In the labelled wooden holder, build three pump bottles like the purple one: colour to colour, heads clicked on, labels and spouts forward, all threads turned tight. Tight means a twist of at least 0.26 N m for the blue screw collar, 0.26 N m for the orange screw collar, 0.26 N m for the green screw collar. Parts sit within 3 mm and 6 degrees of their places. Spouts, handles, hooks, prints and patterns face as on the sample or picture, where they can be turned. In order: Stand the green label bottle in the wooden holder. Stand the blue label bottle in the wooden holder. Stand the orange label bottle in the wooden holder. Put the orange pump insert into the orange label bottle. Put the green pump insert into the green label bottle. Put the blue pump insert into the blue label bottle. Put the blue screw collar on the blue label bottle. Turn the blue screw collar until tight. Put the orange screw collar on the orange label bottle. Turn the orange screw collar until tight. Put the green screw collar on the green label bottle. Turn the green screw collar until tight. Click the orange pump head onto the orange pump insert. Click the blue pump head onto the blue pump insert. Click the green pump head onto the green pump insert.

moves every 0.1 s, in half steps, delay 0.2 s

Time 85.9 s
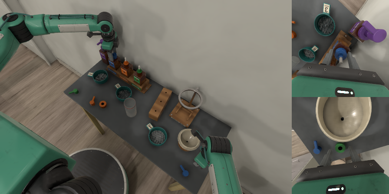C560 R558699280500600500573500568054e543617192 L450676417500600501500499600048e359615399

L497498500499394499500
L499498499501396499500
L496500499500396500500e503500500
L497498500499394499500
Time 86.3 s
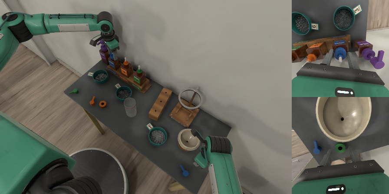C560 R558699280500600500573500568054e542617192 L450676417500600501428500569048e359615399

L497498500500394497500e501498501
L497500497501394499500
L499498499500402500500
L499498499499438499500
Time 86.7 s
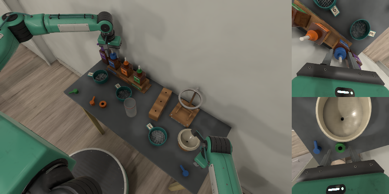C560 R558699280500600500573500568054e542617192 L450676417500600501400501497048e359615399

L497498500499486499487
L496498499500542500500e503496500
L496498499501586501500
L496498499501606501500
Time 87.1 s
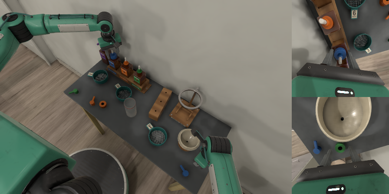C560 R558699280500600500573500568054e543617192 L450676417500600500406500466037e359615399

L497498497500486500500e506500500
hold
L497498500
hold
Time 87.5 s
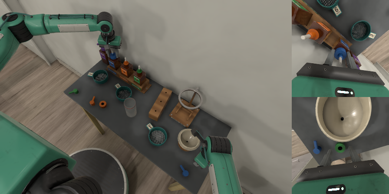C560 R558699280500600500573500568054e543617192 L450676417500600501401500489038e359615399

hold
L497498500500510500504
L497498500500520500500
L499498499500524500500
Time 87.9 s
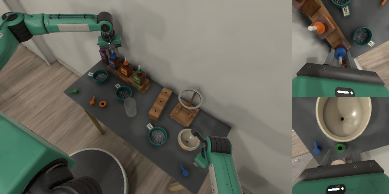C560 R558699280500600500573500568054e543617192 L450676417500600501401500487038e359615399

L499498499500524500500
L497498500500522500500
L496498499500522500500
L496498499500524500500
